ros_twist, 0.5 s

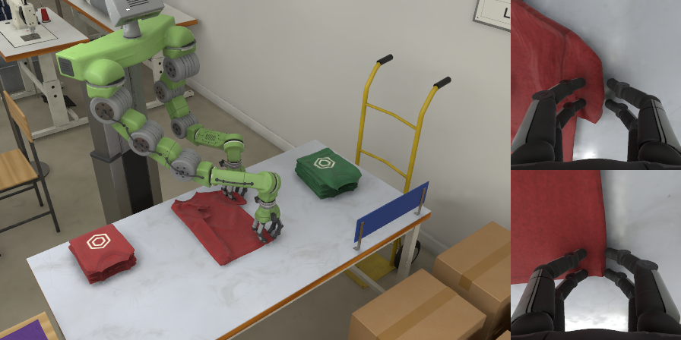R 612 -17 16, 0 0 -100, 49 87 0, 24, tips 18 -20 146, 18 21 146, -18 20 146, -18 -20 146. L 366 137 20, 0 0 -100, 26 97 0, 30, tips 19 23 146, 18 -23 147, -18 -23 147, -18 23 147. Base. Camera 1323 -1280 1322, -43 70 -57, 86 51 -1

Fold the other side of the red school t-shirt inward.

right_twist: {linear: {x: 0.000, y: 0.000, z: -0.006}, angular: {x: 0.00, y: 0.00, z: 0.00}}
right_gripper: {position: 0.024}
right_thumb: {thumb_x: 0.000, thumb_y: 0.000, thumb_z: 0.000}
right_index: {index_x: 0.000, index_y: 0.000, index_z: 0.000}
right_middle: {middle_x: 0.000, middle_y: 0.000, middle_z: 0.000}
right_ring: {ring_x: 0.000, ring_y: 0.000, ring_z: 0.000}
left_twist: {linear: {x: 0.000, y: 0.000, z: -0.008}, angular: {x: 0.00, y: 0.00, z: 0.00}}
left_gripper: {position: 0.030}
left_thumb: {thumb_x: 0.000, thumb_y: 0.000, thumb_z: 0.000}
left_index: {index_x: 0.000, index_y: 0.000, index_z: 0.000}
left_middle: {middle_x: 0.000, middle_y: 0.000, middle_z: 0.000}
left_ring: {ring_x: 0.000, ring_y: 0.000, ring_z: 0.000}
cmd_vel: {linear: {x: 0.000, y: 0.000}, angular: {z: 0.000}}
